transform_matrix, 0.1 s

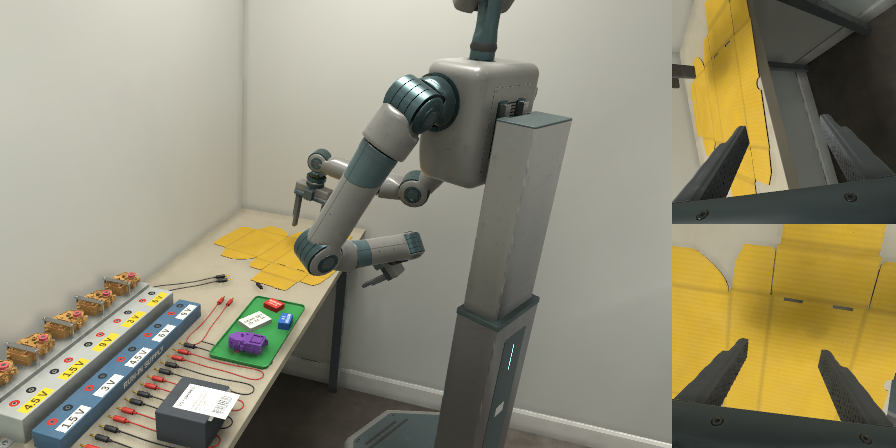R 650 -13 90, 14 4 -99, -94 -30 -14, 86. L 360 27 41, 76 -4 -65, -64 -21 -74, 88. Base. Camera -668 1284 860, 62 -69 -38, -72 -69 7
right matrix: 0.305 -0.943 0.135 0.650 -0.952 -0.302 0.040 -0.013 0.003 -0.141 -0.990 0.090; gripper: 0.086
left matrix: 0.106 -0.642 0.759 0.360 -0.978 -0.207 -0.039 0.027 0.182 -0.738 -0.649 0.041; gripper: 0.088
base: 0.000 0.000 0.000

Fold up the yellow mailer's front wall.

right matrix: 0.305 -0.952 0.017 0.656 -0.952 -0.305 0.005 -0.005 0.001 -0.018 -1.000 0.042; gripper: 0.046
left matrix: 0.079 -0.560 0.825 0.371 -0.984 -0.178 -0.027 0.033 0.161 -0.809 -0.565 0.004; gripper: 0.048
base: 0.000 0.000 -0.001
